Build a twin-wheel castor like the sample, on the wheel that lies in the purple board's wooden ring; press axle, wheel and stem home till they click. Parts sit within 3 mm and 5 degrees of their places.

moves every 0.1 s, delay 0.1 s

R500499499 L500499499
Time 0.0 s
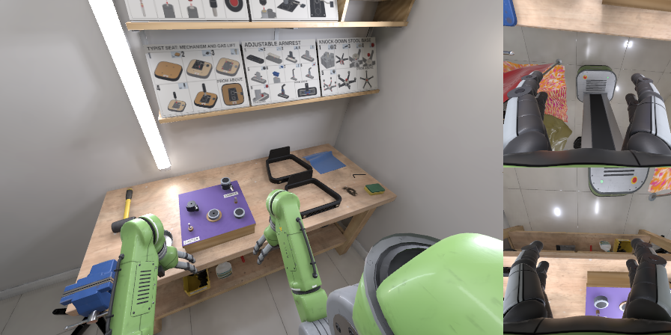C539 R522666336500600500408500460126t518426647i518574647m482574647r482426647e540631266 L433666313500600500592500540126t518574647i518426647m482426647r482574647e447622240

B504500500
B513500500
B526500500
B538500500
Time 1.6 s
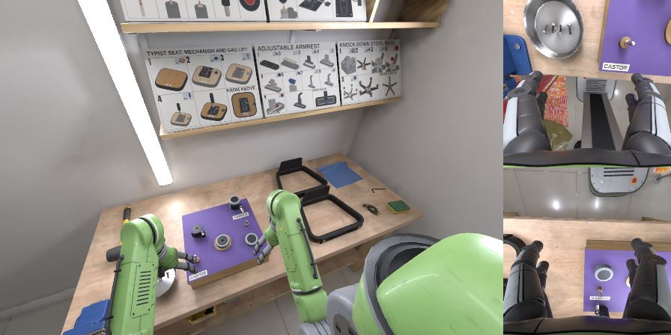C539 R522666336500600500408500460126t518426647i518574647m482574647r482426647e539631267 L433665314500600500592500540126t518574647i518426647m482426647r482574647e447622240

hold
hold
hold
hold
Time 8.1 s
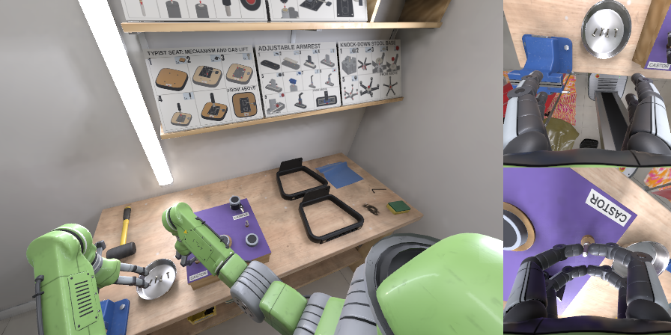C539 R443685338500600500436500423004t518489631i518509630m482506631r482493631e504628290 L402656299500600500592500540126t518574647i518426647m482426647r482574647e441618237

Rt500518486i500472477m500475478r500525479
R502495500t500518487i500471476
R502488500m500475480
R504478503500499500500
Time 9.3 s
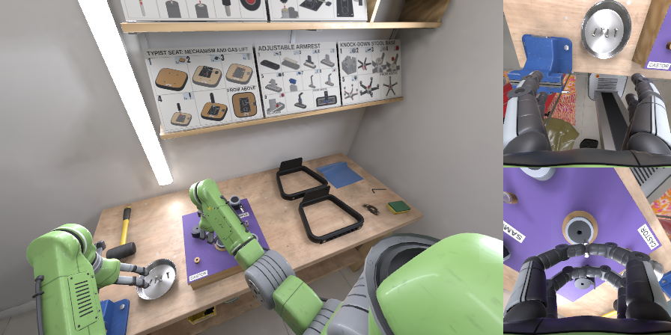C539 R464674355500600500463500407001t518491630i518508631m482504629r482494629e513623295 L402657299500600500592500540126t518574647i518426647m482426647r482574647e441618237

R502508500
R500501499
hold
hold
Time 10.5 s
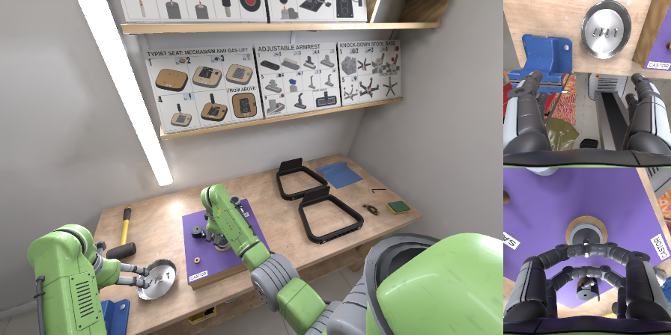C539 R466682356494600499466497406001t518491630i518508631m482504629r482494629e516627295 L402657299500600500592500540126t518574647i518426647m482426647r482574647e441619237

R501510499
R501511499
R502512499
R502510499
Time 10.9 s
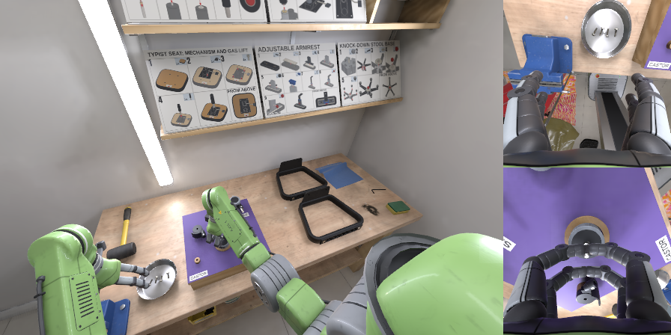C539 R465684357494600499466497406002t519491630i518509631m482504629r482494629e515628296 L401657300500600500592500540126t518574647i518426647m482426647r482574647e440619238

R502506499t500518487i500471477
R502500499
R502496499
R502495499
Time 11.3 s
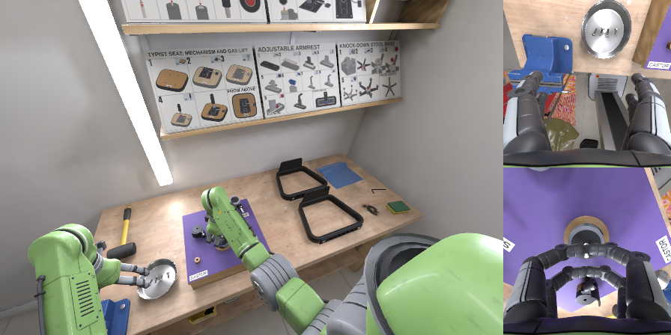C539 R465684356494600499466497406002t519491630i518508631m482504629r482494629e515628296 L401657300500600500592500540126t518574647i518426647m482426647r482574647e440619238

hold
R501497499
hold
hold
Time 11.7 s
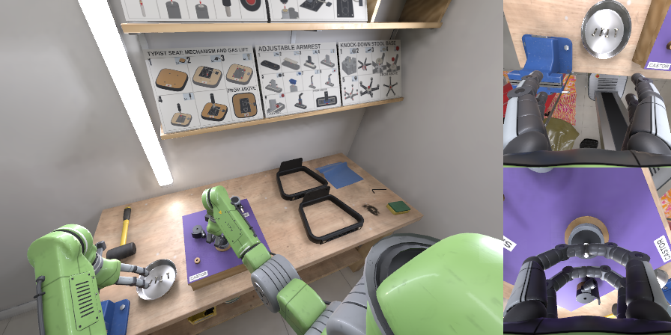C539 R466683356494600499466497406001t519491630i518508631m482504629r482494629e516628295 L402657299500600500592500540126t518574647i518426647m482426647r482574647e441619237

R501500500
R501502500
hold
hold
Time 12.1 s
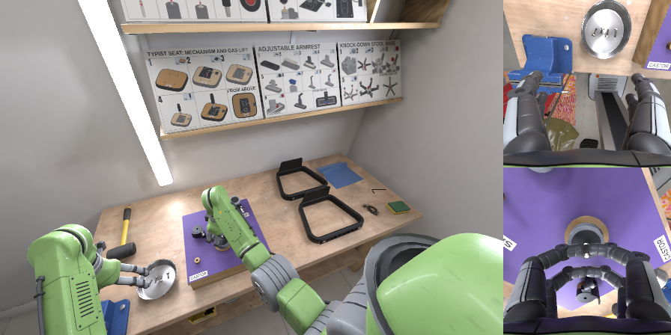C539 R466683356494600499466497406001t519491630i518508631m482504629r482494629e516628295 L402657299500600500592500540126t518574647i518426647m482426647r482574647e441619237

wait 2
Rt500510493i500483489m500486490r500514491
Rt500499500i500499500m500499500r500501500
Ri500501500m500501500r500499500
Rt500498500m500501500r500499500
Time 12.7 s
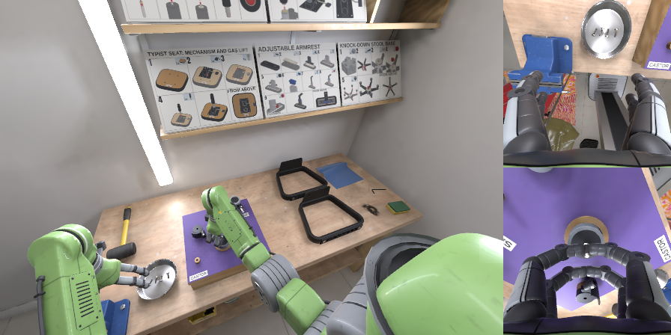C539 R466683356494600499466497406003t519491630i518509632m482505630r482493629e516628295 L402657299500600500592500540126t518574647i518426647m482426647r482574647e441619238

Rt500498500i500501500m500501499r500499499
Rt500497500i500502499m500502499r500498499
Rt500492500i500509499m500511500r500492500
Ri500511499m500512501r500490501
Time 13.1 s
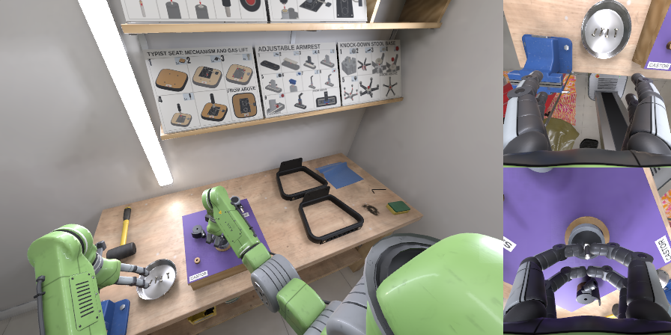C539 R466684356494600499466497406008t519488630i518512631m482507629r482491629e516628295 L402657299500600500592500540126t518574647i518426647m482426647r482574647e441619237

Ri500508499
Ri500503500
Ri500499500r500498501
Rm500501500
hold
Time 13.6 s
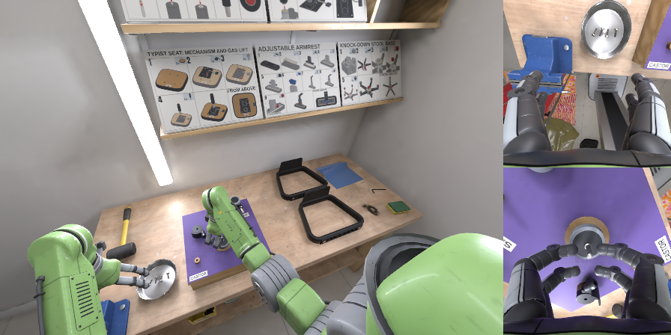C539 R466684356494600499466497406022t519481630i518519631m482518630r482481631e516628295 L402657299500600500592500540126t518574647i518426647m482426647r482574647e441619237

hold
R501495499
R501488499
R498476500
R495464501500498500500
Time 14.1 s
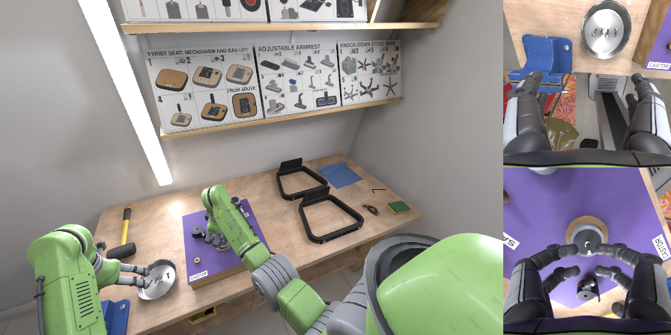C539 R466681356494600499466497406022t519481630i518519631m482519630r482481631e516627295 L402657299500600500592500540126t518574647i518426647m482426647r482574647e441619237

R483465506501493499500
R467480512501487497500
R455495516501483496500
R452502518501481496500
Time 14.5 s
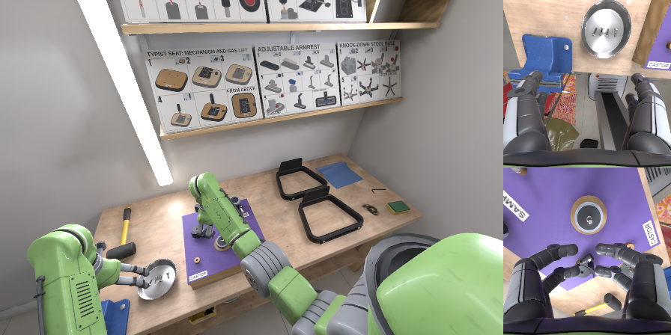C539 R459670359495600499475498403022t519481630i518519631m482519630r482481631e509620300 L401657299500600500592500540126t518574647i518426647m482426647r482574647e440619238

R458503515501483498500
R470501510501488499500
R484500505501493500500
hold
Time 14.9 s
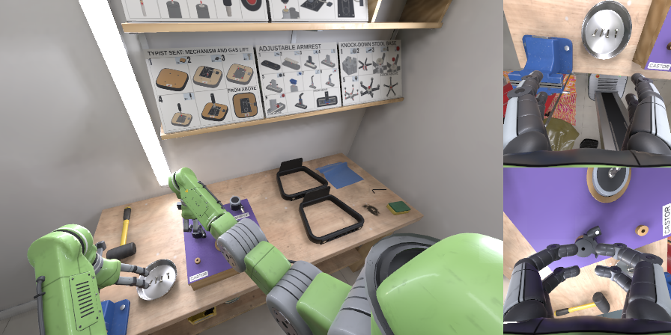C539 R442671365501600499498499400022t519481630i518519631m482519630r482481631e496609309 L402657299500600500592500540126t518574647i518426647m482426647r482574647e442619237

hold
hold
hold
Rt500498503i500502502m500502502r500498502
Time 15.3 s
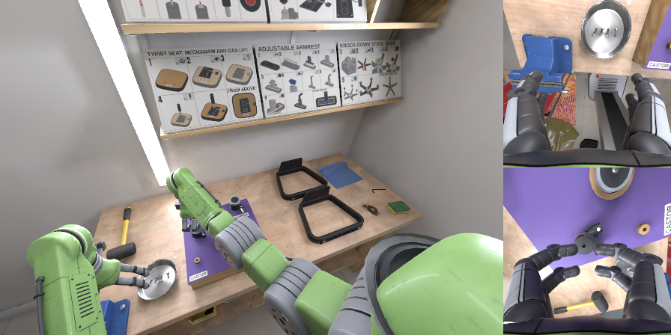C539 R440671366500600500500500400022t519481630i518519631m482519630r482481631e494608310 L402657299500600500592500540126t518574647i518426647m482426647r482574647e441619237

Rt500487511i500513511m500514511r500486511
Rt500471517i500533517m500534517r500466517
Rt500457514i500543514m500543514r500458514
Rt500463506i500537506m500537506r500463505
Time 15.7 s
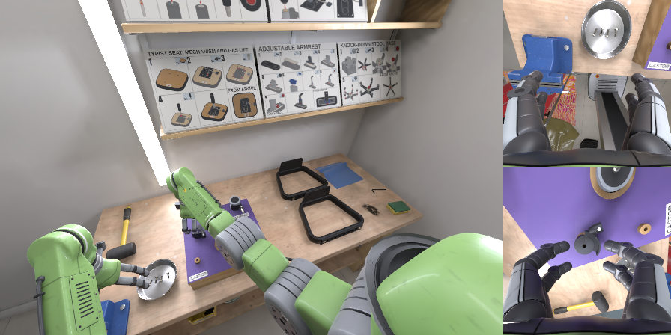C539 R441671365500600500500500400064t519460645i518540645m482541645r482459646e494608310 L402657299500600500592500540126t518574647i518426647m482426647r482574647e441619237

Rt500474499i500526499m500525499r500475499
Ri500513498
hold
hold
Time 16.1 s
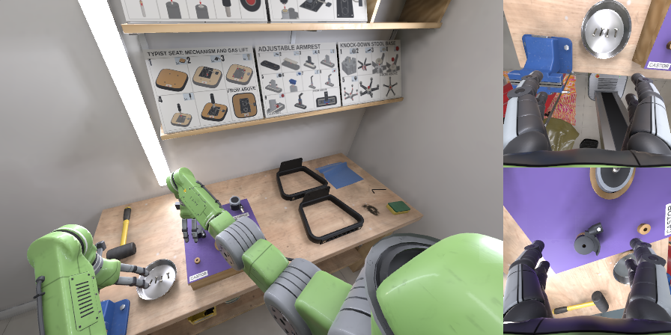C539 R441671365500600500500500400126t519427647i518573647m482573647r482427647e494608310 L402657299500600500592500540126t518574647i518426647m482426647r482574647e441619237

R501506499t500510500i500495500m500495500r500506500
R500513499t500514500i500489500m500489500r500512500
R500520499i500489500m500489500r500511500
R500523500501500501500t500507499i500490499m500489499r500510499
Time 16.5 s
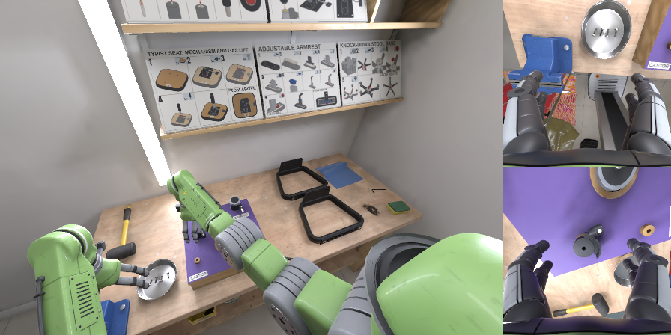C539 R440675366501600500500500400112t519438647i518566647m482565647r482435647e494609310 L402657299500600500592500540126t518574647i518426647m482426647r482574647e441619237

R501522500t500505500i500490500m500489500r500510500
R501516499t500504500i500489500m500489500r500511500
R501507499t500505500i500489500m500488500r500512500
Rt500506500i500489500m500489500r500511500
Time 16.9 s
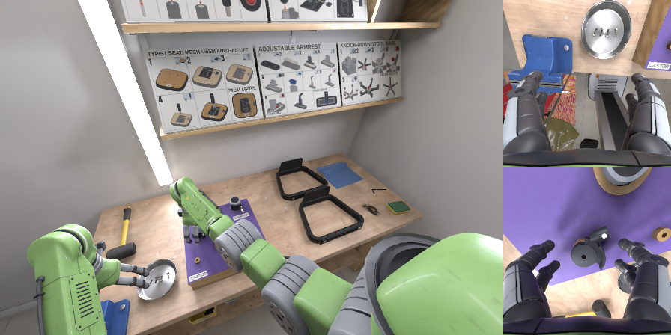C539 R440683366500600500500500400093t519445647i518553647m482552647r482447647e494611310 L402657299500600500592500540126t518574647i518426647m482426647r482574647e441619237

Rt500507500i500489500m500488500r500511500
Rt500508500i500489500m500495500r500510500
Rt500508500i500495500m500495500r500505500
Rt500508500i500495500m500496500r500504500
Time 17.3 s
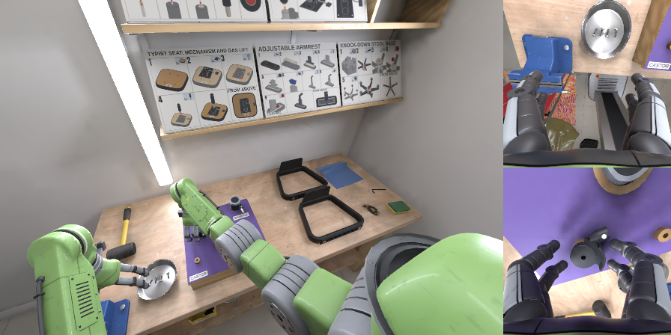C539 R440683366500600500500500400071t519453647i518540647m482541647r482460647e494612310 L402657299500600500592500540126t518574647i518426647m482426647r482574647e441619237

Rt500508500
Ri500485498m500486498r500515498
Rt500501500i500499500m500499500r500501500
Rt500501500i500502500
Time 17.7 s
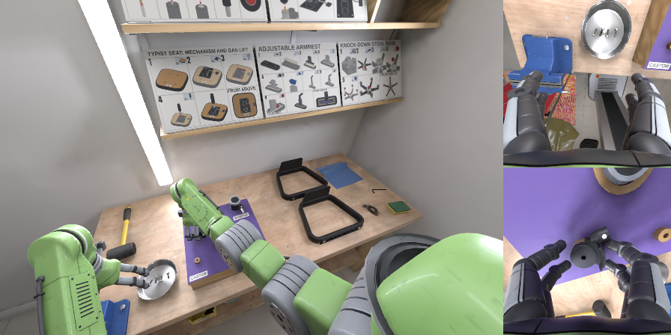C539 R440683366500600500500500400054t519462647i518532646m482532646r482468646e494612310 L402657299500600500592500540126t518574647i518426647m482426647r482574647e441619237

hold
hold
Rt500505500i500493500m500493500r500507500
Rt500510500i500489500m500488500r500511500
